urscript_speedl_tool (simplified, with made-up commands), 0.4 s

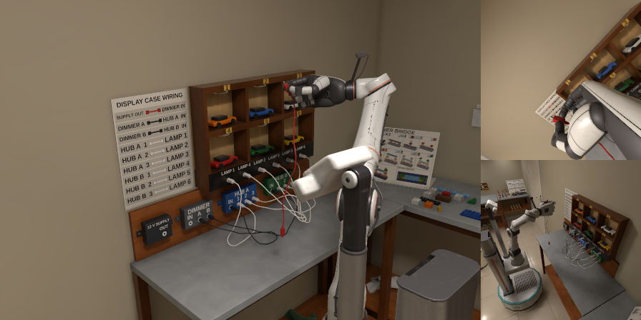R 135 211 1350, -93 7 -37, -37 0 93, 0, tips 25 51 155, 26 81 157, 9 64 88, -14 61 79, -31 60 72. Base. Camera 835, -1 31 95, 100 4 0

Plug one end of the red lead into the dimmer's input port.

speedl(in_tool([0.000, 0.000, 0.000, 0.00, 0.00, 0.00]), a=5)
rq_move(255)
set_thumb([0.000, 0.000, 0.000])
set_index([0.000, 0.000, 0.000])
set_middle([0.000, 0.000, 0.000])
set_ring([0.000, 0.000, 0.000])
set_little([0.000, 0.000, 0.000])
set_base([0.000, -0.001, 0.000])
